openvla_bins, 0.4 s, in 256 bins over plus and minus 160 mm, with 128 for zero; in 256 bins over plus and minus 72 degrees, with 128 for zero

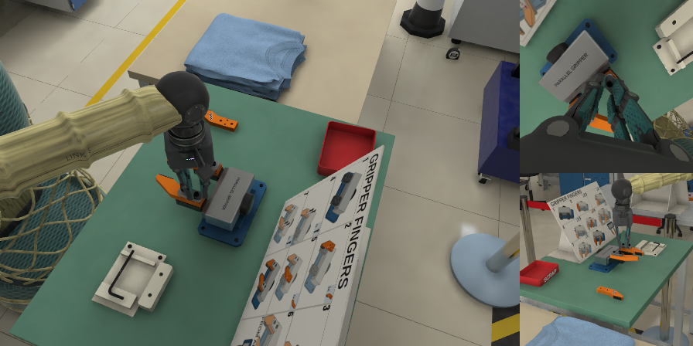R -128 23 829, -3 59 80, -98 14 -14, 16. Camera 787, 2 -59 -81

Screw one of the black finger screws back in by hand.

135 129 127 127 165 178 0
